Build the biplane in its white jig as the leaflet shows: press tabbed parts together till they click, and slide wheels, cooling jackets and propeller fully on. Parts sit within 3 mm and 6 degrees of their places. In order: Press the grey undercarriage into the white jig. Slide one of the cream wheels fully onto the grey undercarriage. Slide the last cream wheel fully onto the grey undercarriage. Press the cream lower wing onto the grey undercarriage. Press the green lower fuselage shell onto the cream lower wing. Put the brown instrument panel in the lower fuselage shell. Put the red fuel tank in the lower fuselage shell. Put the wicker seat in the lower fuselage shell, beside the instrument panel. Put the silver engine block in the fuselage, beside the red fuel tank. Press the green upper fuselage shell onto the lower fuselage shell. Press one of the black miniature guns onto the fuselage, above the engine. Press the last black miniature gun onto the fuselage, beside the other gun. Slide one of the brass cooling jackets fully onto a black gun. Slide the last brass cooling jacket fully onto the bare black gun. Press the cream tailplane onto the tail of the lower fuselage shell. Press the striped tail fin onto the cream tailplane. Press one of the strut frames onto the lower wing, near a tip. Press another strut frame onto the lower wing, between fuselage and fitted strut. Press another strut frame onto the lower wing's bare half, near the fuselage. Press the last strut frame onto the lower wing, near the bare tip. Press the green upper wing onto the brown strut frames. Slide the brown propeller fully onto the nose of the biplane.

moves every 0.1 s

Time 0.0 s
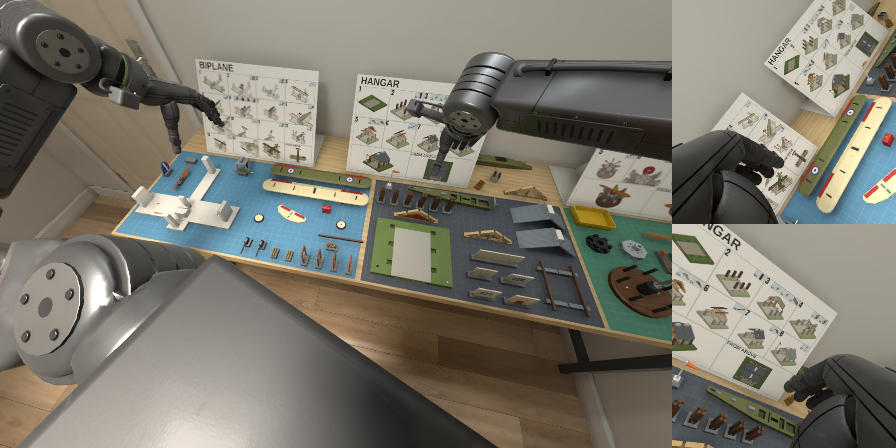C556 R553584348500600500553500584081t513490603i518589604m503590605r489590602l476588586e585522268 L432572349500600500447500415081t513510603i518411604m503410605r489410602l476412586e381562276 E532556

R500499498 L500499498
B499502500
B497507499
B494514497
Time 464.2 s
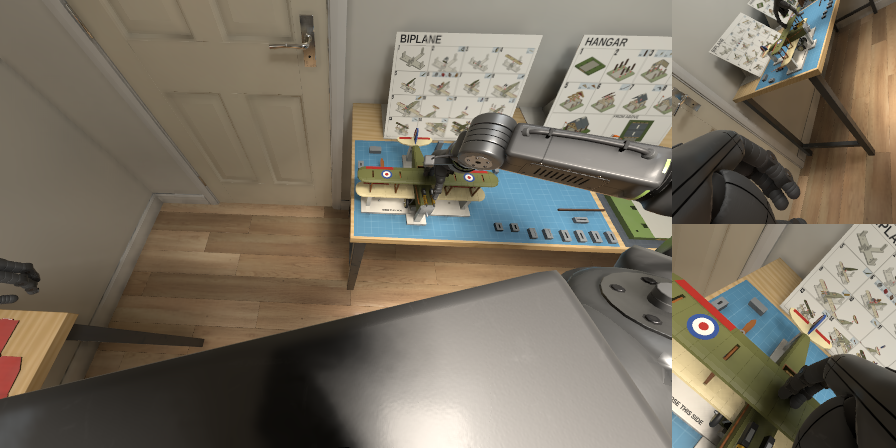C561 R556617341499598483505517598068t512499605i520579606m505580605r492534555l482533550e617556283 L375594270500600500426500432014t512474604i520447605m505447605r492466555l482467550e380537188 E488562

R501504498
R501505498
R501506498
R501508499
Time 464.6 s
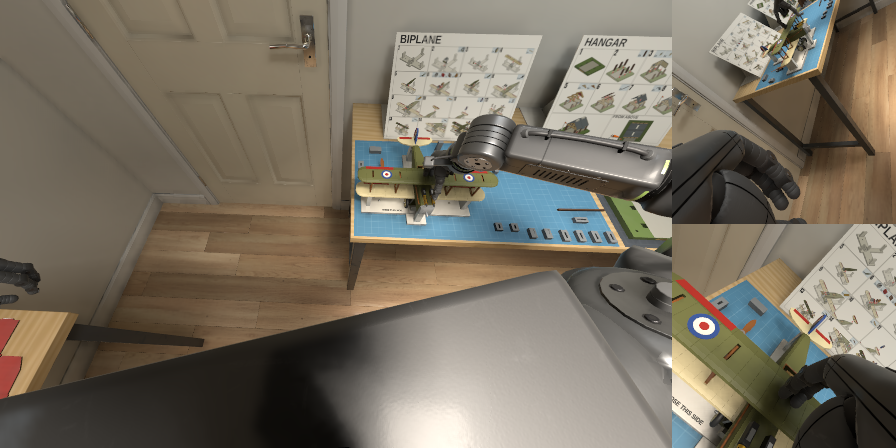C561 R556617341499599484505517598068t512499605i520580606m505580605r492534555l482533550e617556283 L375594270500600500426500432014t512474604i520447605m505447605r492466555l482467550e380537189 E488562

R501509499
R501510499i500500499m501499501
R501512498
R501513498
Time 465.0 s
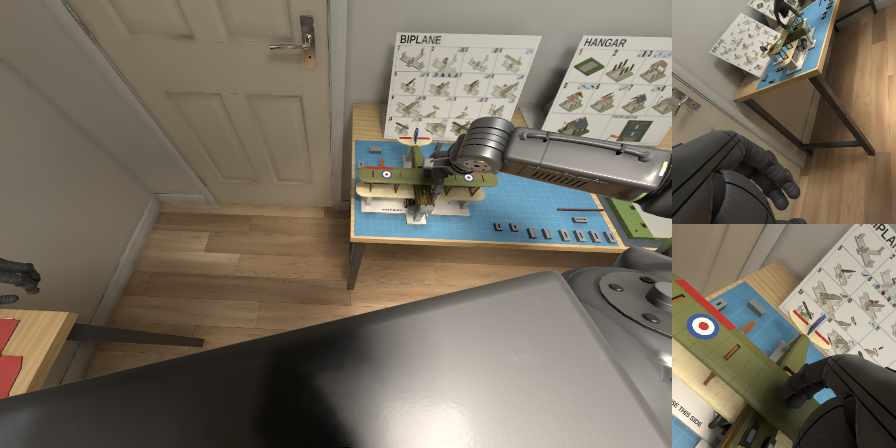C561 R556618342499599485505515599067t512499605i520579605m505579604r492534555l482533550e617556284 L375594270500600500426500432014t512474604i520447605m505447605r492466555l482467550e380537189 E488562

R501513498
R501513498
hold
R501510498
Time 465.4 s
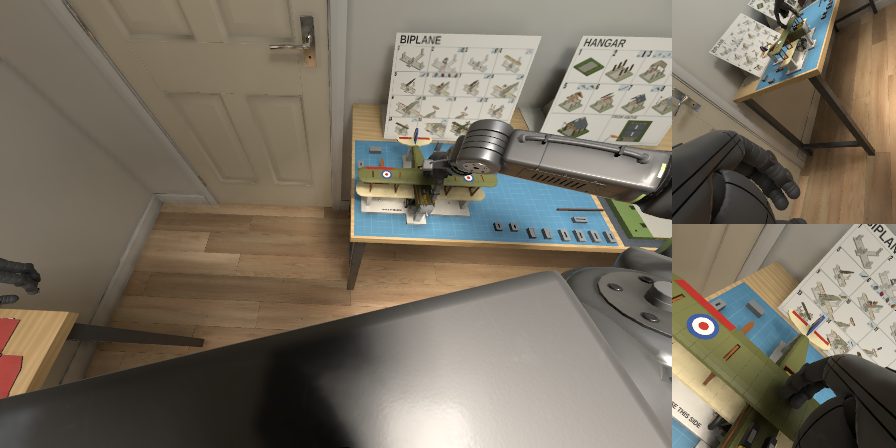C561 R556618342500599486505514599067t512499605i520579605m505579604r492534555l482533550e617556284 L375594271500600500426500432014t512474604i520447605m505447605r492466555l482467550e380537189 E488562

R501504498i501501501m501500503
R501499499
R501495502497500501500m501500503
R501493511503500500500
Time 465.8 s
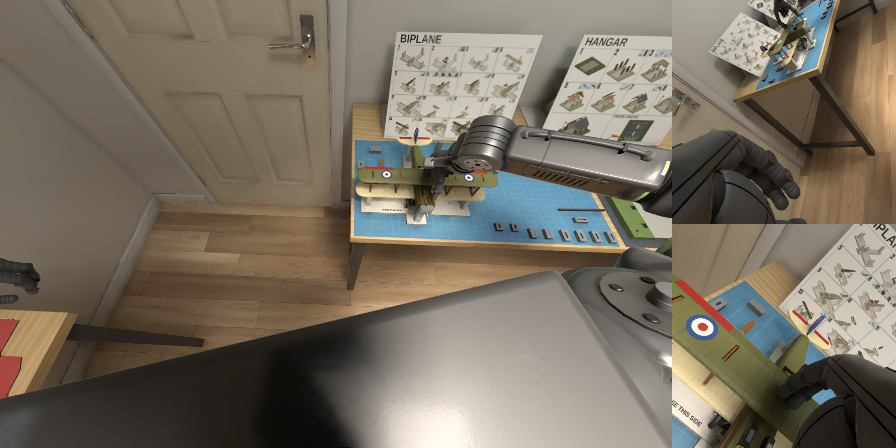C561 R556617341499599484505516599068t512499605i521580605m505579607r492534555l482533550e617556283 L375594270500600500426500432014t512474604i520447605m505447605r492466555l482467550e380537188 E488562

R502495525512500500500i499499500
R502498530515499499500m500500499
R502505523512499500500m500500498
R501510512507500500500
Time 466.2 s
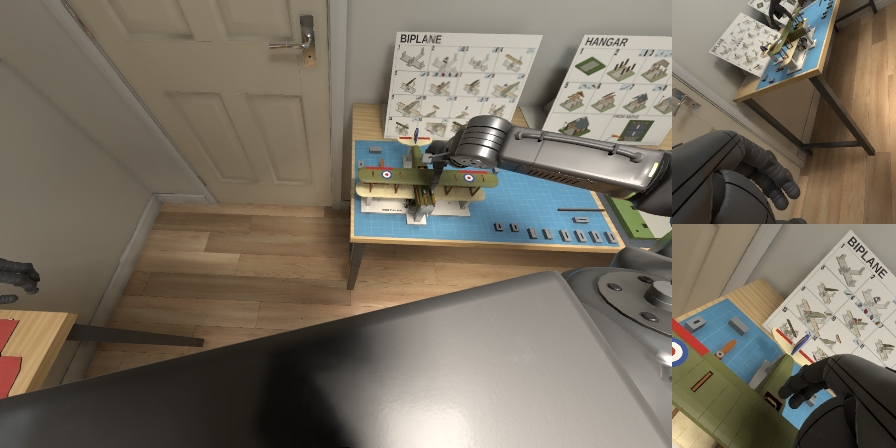C561 R556617350500600497505503600067t512499605i520579605m506579606r492534555l482533550e616557284 L375594270500600500426500432014t512474604i520447605m505447605r492466555l482467550e380537188 E488562

R501513504
R501514500m499500500
R501514499501500500500
R501511499
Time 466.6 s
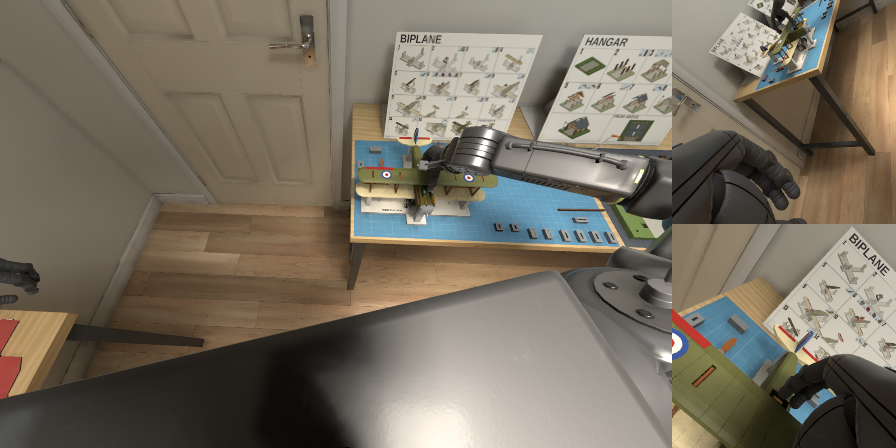C561 R557622351500600499505501600067t512499605i520579605m505580605r492534555l482533550e616559285 L375594270500600500426500432014t512474604i520447605m505447605r492466555l482467550e380537188 E488562

R500507499
hold
hold
hold
Rt500502500i500498500m500498500
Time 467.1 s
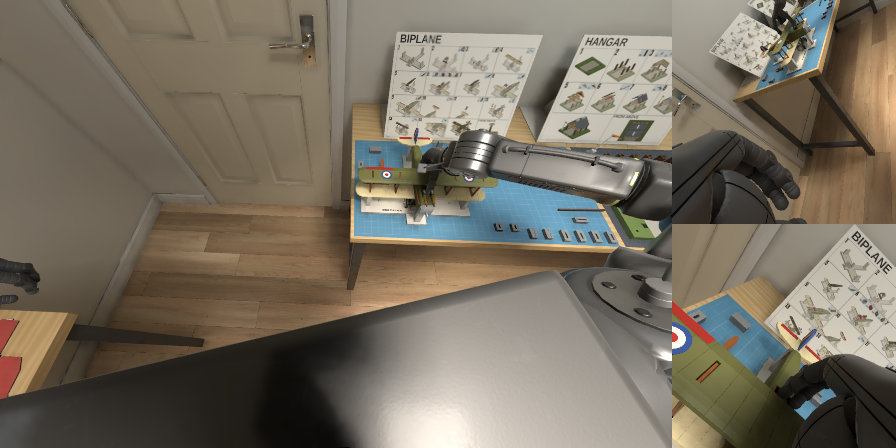C561 R556623351500600499505501600067t512499605i520579605m505579605r492534555l482533550e615559285 L375594270500600500426500432014t512474604i520447605m505447605r492466555l482467550e380537188 E488562

Rt500504500i500496500m500495500
Ri500495500
Rt500504500i500496500m500495500
Rt500504500i500495500m500495500
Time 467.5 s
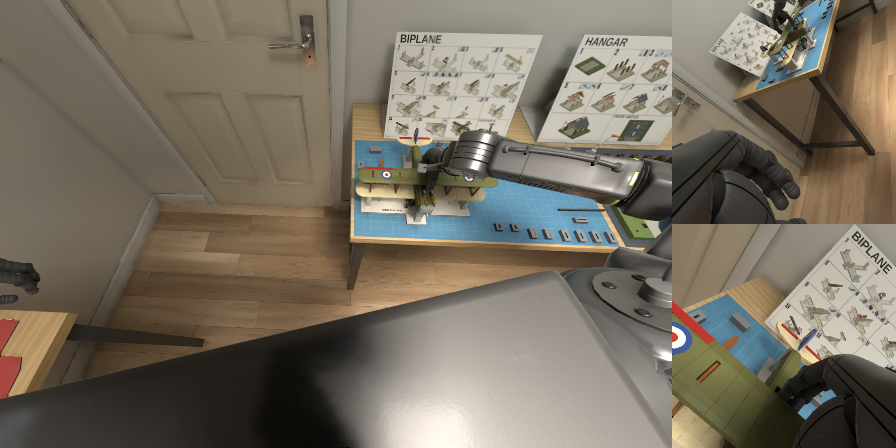C561 R556623351500600499505501600057t512504605i520574605m505574605r492534555l482533550e615559285 L375594270500600500426500432014t512474604i520447605m505447605r492466555l482467550e380537188 E488562

Rt500504500i500495500m500495500
Rt500504500i500495500m500495500
Rt500504500i501500500m501500500
Rt500504500i500501500
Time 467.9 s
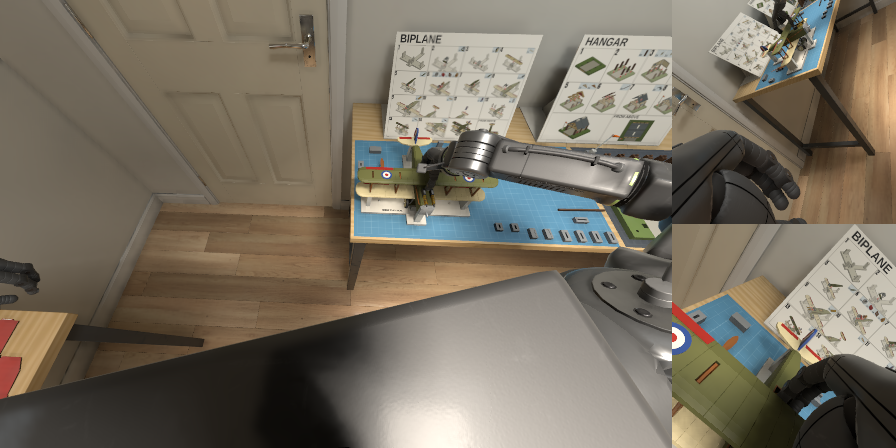C561 R556623351500600499505501600050t512508605i520571605m505570606r492534555l482533550e615559285 L375594270500600500426500432014t512474604i520447605m505447605r492466555l482467550e380537188 E488562

Rt500504500
Rt501502500i500497500m500496499
Rt501506500i500494500m499493499r500500498l500500499
Rt501510499i500492500m499492499l500500498
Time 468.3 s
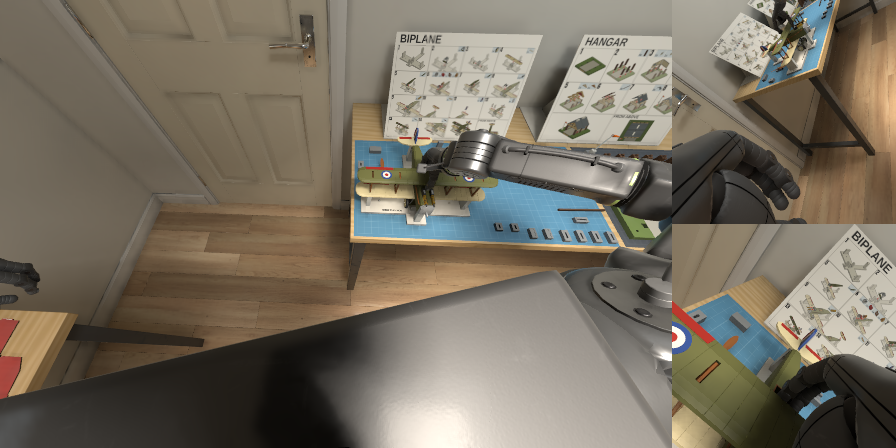C561 R556623351500600499505501600048t513509605i520570605m505570605r492534554l482533549e615559285 L375594270500600500426500432014t512474604i520447605m505447605r492466555l482467550e380537188 E488562

Rr500500497l501500498
Rt501512499i499493500m500493499l501500498
R501498499i499493499r500500498l501500498
Rr500500498l500500498
R501497499t500511499r500500498l500500498
R500496499
Rr500500498l500500498
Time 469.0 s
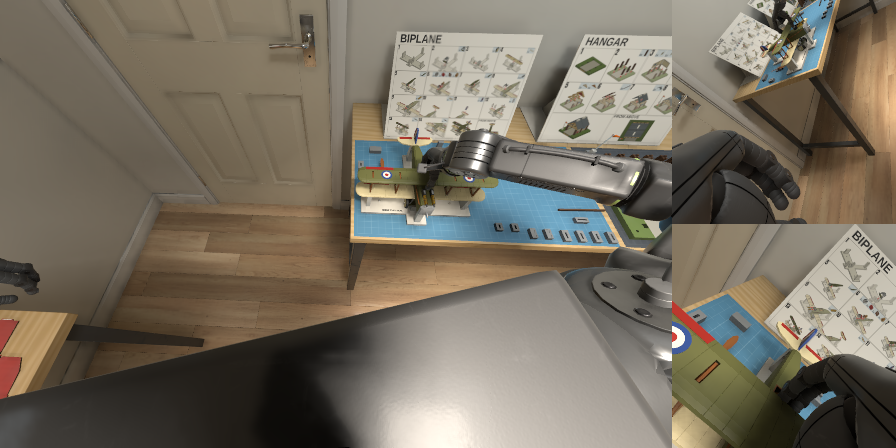C561 R556623351500600499505501600047t513510605i520569605m505569605r492533550l482533545e615559284 L375594270500600500426500432014t512474604i520447605m505447605r492466555l482467550e380537188 E488562

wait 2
R500497499t500506500i500497500m500497500
R500498499t500501500i500499500m500499500r500500501l500500501
Rt500499500i500501500m500501500
R501498499t500499500i500502500m500502500
R501492499t500498500i500502500m500502500
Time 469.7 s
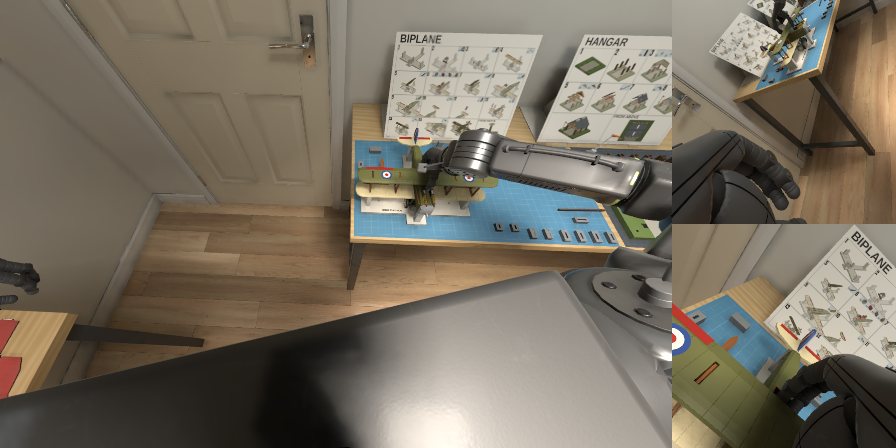C561 R556623351500600499505501600052t512507605i520572605m505571606r492533550l482533545e615559285 L375594270500600500426500432014t512474604i520447605m505447605r492466555l482467550e380537188 E488562

R500485499500499500500t500498500i500503500m500503500
R498477502500494500500t500492500i500508500m500508499r500500502l500500501
R495474506500488500500t500492500i500507500m500508499l500500503
R491479513500476500500
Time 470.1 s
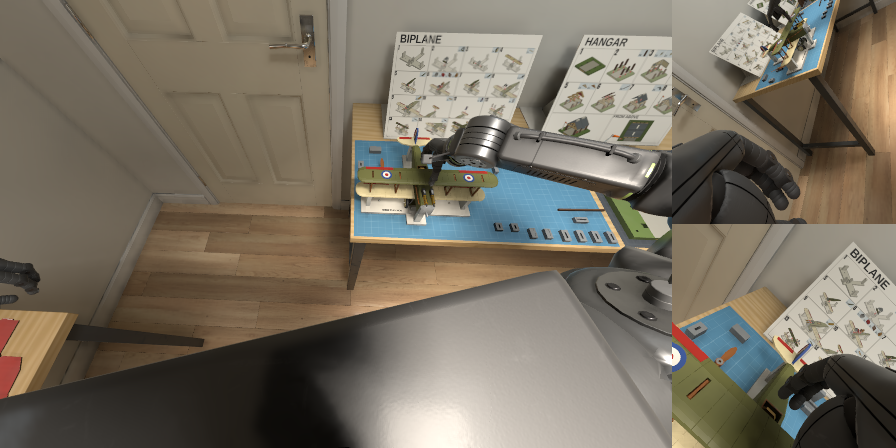C561 R555616352500600499497501600067t512500605i520579605m505579605r492533551l482533547e616557284 L375594270500600500426500432014t512474604i520447605m505447605r492466555l482467550e380537188 E488562

R487488519500465500500m500502500r500500502l500500503
R483495524501458501500
R482499526501454501500r500500502e490502517
R482499527501453501500t500501500r500500502l500500501e486502523
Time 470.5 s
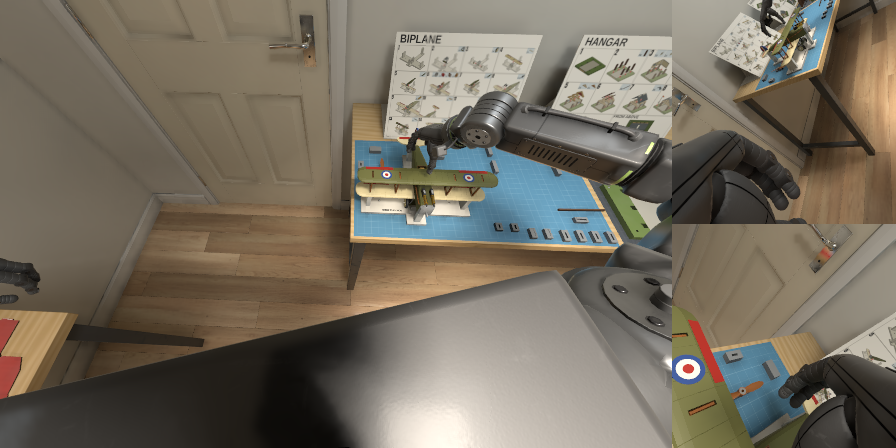C561 R550614359501600498453502588069t512498605i520580605m505580605r492533554l482533549e614557287 L375594270500600500426500432014t512474604i520447605m505447605r492466555l482467550e379537188 E488562

R482499527501453501500e482505527
R481499528501453501500r500501502
R481499528502453501500
R480501527502453501500
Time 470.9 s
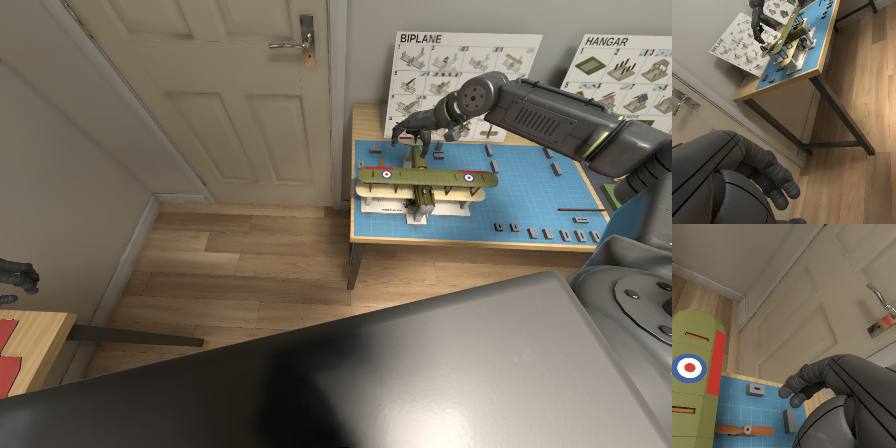C561 R545614367501600499419502559068t512499605i520580605m505580605r492534556l482533550e608560297 L375594270500600500426500432014t512474604i520447605m505447605r492466555l482467550e380537188 E488562

R480506526501455502500
R481525523501463502500
R483545520501472501500
R486557517501480501500
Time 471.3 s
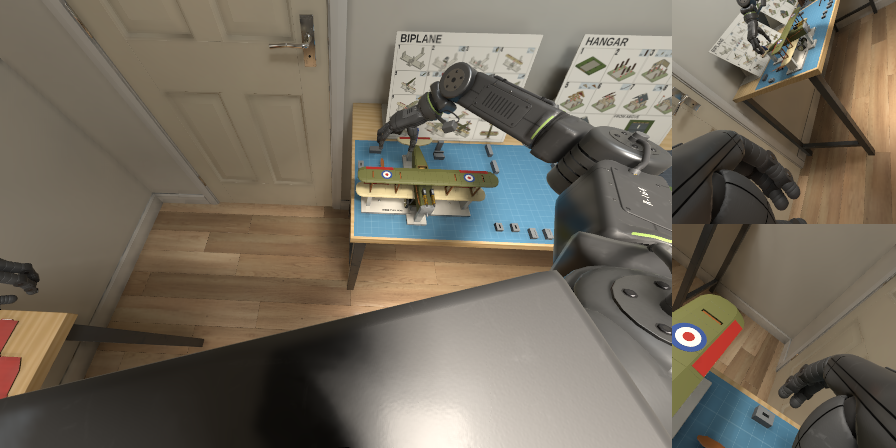C561 R538623376500600499401500516068t512499605i520580605m505580605r492534556l482533550e594567308 L375594270500600500426500432014t512474604i520447605m505447605r492466555l482467550e380537188 E488562

R490558513501486500500
R493547510501491500500
R496534506501494499500
R498519503
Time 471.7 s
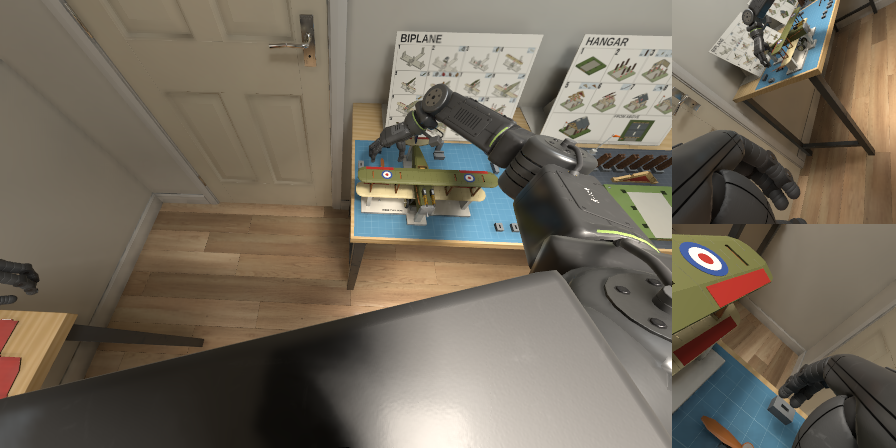C561 R536638380499600499400499505068t512499605i520580605m505580605r492534556l482533550e581575313 L375594270500600500426500432014t512474604i520447605m505447605r492466555l482467550e380537187 E488562

hold
hold
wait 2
R501500499t500501500i500497500m500497500
Rt500507500i500491500m500492500
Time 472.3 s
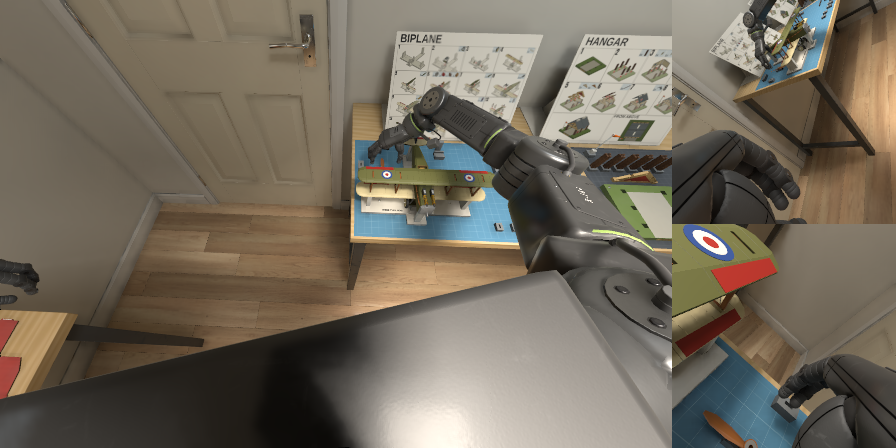C561 R536639380500600500400500504068t512499605i520580605m505580605r492534556l482533550e579576314 L375594270500600500426500432014t512474604i520447605m505447605r492466555l482467550e380537188 E488562

R501501499t500510500i500488500m500488500
Rt500510500i500488500m500488500
R501501499t500510500i500488500m500488500
R501501499t500509500i500490500m500489500
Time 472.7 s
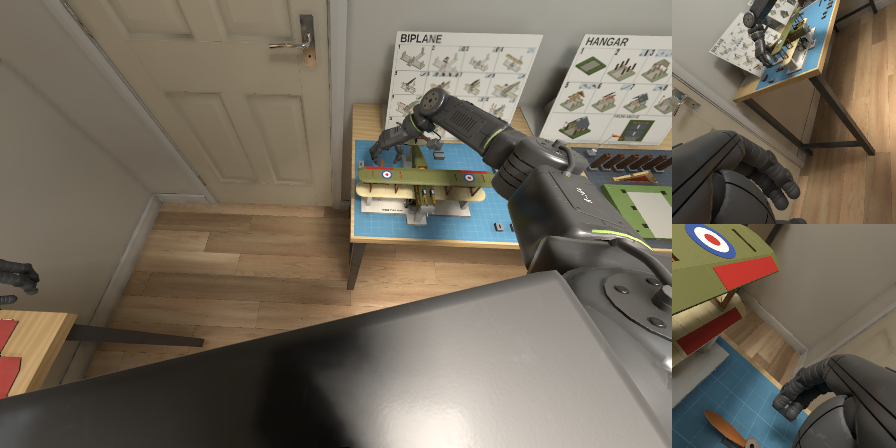C561 R536640380500600500400500504041t513511605i520564605m505565605r492534556l482533550e579576314 L375594270500600500426500432014t512474604i520447605m505447605r492466555l482467550e380537188 E488562

Rt500510500i500495500m500495500
R500501499t500499500
Rt501510498i499493499m500493498r500500499
R500501500t500503500i500499500m500498500
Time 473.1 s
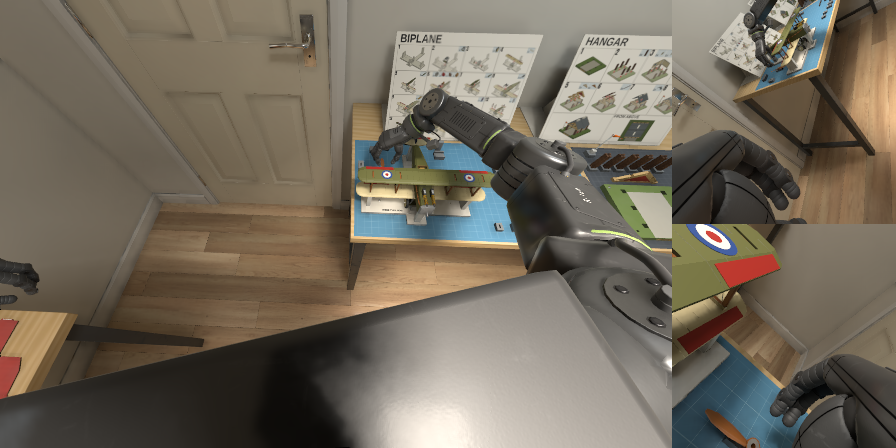C561 R536640380500600500400500504030t512517605i520559605m505560605r492534556l482533550e578576314 L375594270500600500426500432014t512474604i520447605m505447605r492466555l482467550e380537188 E488562

R501501500t501511498i500496499m500496499l501500500
Rt500499500i500502500m500502501
R501501499
R501501499r500500501
